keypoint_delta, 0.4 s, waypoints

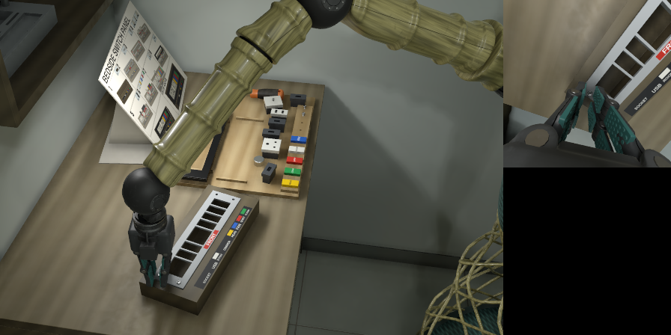R -193 1016 843, -1 100 0, 100 1 -7, 16. Base. Camera 1868, 0 65 76, 100 0 0

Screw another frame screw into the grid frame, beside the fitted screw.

R507502504510500471489500527 B500500500
